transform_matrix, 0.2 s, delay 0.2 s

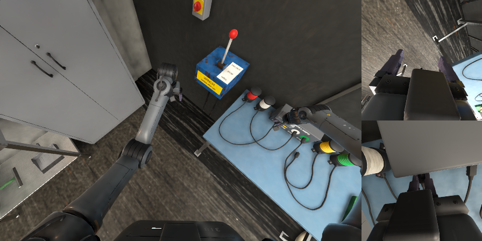R 520 -630 59, 25 -24 -94, -69 -72 0, 18. L 610 61 183, 0 0 -100, 0 -100 0, 94. Base. Camera 217 1 812, 37 1 -93, 2 -100 0
right matrix: 0.676 -0.693 0.250 0.520 -0.650 -0.721 -0.239 -0.630 0.346 -0.001 -0.938 0.059; gripper: 0.018
left matrix: 1.000 0.000 0.000 0.610 0.000 -1.000 0.000 0.061 0.000 0.000 -1.000 0.183; gripper: 0.094
base: 0.000 0.000 0.000

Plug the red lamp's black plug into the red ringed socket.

right matrix: 0.677 -0.693 0.246 0.518 -0.651 -0.721 -0.238 -0.629 0.342 0.000 -0.940 0.059; gripper: 0.032
left matrix: 1.000 0.000 0.000 0.609 0.000 -1.000 0.000 0.061 0.000 0.000 -1.000 0.183
